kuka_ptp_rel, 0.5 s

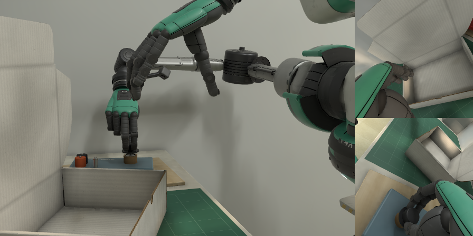R joints 128 70 -112 85 133 -80 -73, 514 -335 80, 0 -1 -100, 11 99 -1, 20, tips 14 30 124, 24 66 125, 6 66 125, -10 42 56, -22 41 51. L joints 126 36 -75 113 83 -100 75, 464 49 244, -1 0 -100, -100 0 1, 96, tips 15 12 123, 21 -106 124, 4 -106 125, -13 -107 122, -28 -104 102. Torso joints 170. Base. Camera 560 661 296, -16 -98 -15, -99 16 -1

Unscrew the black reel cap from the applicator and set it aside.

R: PTP_REL {A1 -8.35, A2 -18.85, A3 5.71, A4 -19.32, A5 -4.33, A6 -31.21, A7 -48.03}
R: GRIP(5.5)
R: SET_thumb({thumb_x -0.3, thumb_y -1.0, thumb_z 0.6})
R: SET_middle({middle_x 0.3, middle_y -0.6, middle_z -1.0})
